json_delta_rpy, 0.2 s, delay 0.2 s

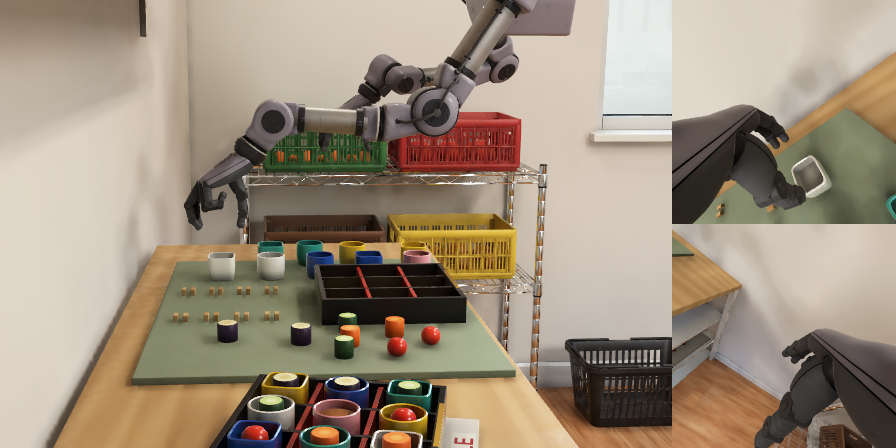R 340 -380 190, 0 0 -100, 100 0 0, 96, tips 15 -12 123, 26 105 124, 5 106 125, -16 106 122, -40 102 103. L 635 286 125, 0 0 -100, -100 -1 0, 64, tips 15 -7 125, 24 -86 125, 5 -86 125, -11 -40 66, -27 -38 60. Base. Camera 535 2061 478, -7 -98 -20, -100 7 0

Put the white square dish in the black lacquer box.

{"left": {"position": {"x": 0.1, "y": 0.2, "z": -6.0}, "grip": 0.66}}
